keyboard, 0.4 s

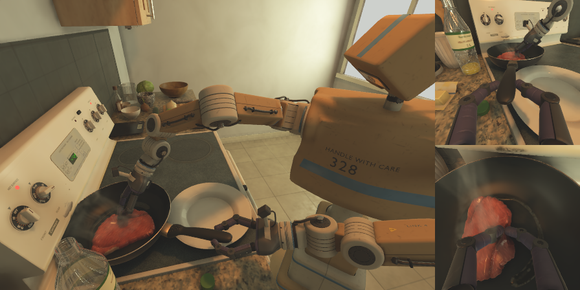R -308 516 460, -49 76 -43, -51 15 85, 0, tips 0 -14 143, 0 3 141. L -2 461 339, -95 24 18, 18 0 98, 23, tips 0 20 146, 0 -20 146. Camera 552, 0 51 86, 100 1 0

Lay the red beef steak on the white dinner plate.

R> d12 r69 s17 i5 j2 x1 thumb 0 1 0 index 0 -1 -1 L> x15
